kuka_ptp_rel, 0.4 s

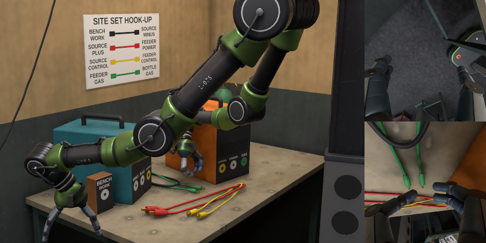R joints 31 22 60 27 -109 79, 455 -425 58, -34 -5 -94, -16 -98 11, 27, tips 0 -23 129, 12 21 130, -12 21 130. L joints 4 34 45 19 -114 30, 599 222 83, 2 -1 -100, -85 -52 -1, 126, tips 0 75 145, 12 -74 147, -12 -74 147. Torso joints 754. Base. Camera -123 1283 712, 34 -91 -24, -94 -35 0

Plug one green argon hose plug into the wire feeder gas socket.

R: PTP_REL {A1 0.19, A2 1.37, A3 -8.53, A4 -1.34, A5 5.79, A6 -2.14}
R: GRIP(27.1)
L: PTP_REL {A1 0.00, A2 0.02, A3 -0.05, A4 0.00, A5 0.02, A6 -0.01}
